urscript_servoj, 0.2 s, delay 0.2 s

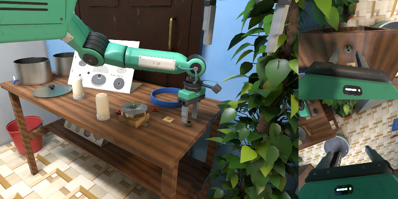R joints -21 128 9 142 -79 53 -121, 357 -322 1118, 1 -1 -100, 0 -100 1, 110. L joints 43 -5 -64 58 -144 86 141, 577 -96 787, 0 0 -100, -100 5 0, 52. Torso joints 761. Camera -37 -487 1167, 65 65 -39, 71 -70 1
servoj([-0.3719, 2.2363, 0.1656, 2.4809, -1.3809, 0.9301, -2.1071]) # right
rq_move(0) # right
servoj([0.7557, -0.0912, -1.1096, 1.0207, -2.5172, 1.5037, 2.4615]) # left
rq_move(135) # left
set_torso([0.761])

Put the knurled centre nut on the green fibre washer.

servoj([0.7422, -0.1027, -1.1208, 0.9651, -2.5271, 1.4473, 2.4455]) # left
rq_move(228) # left
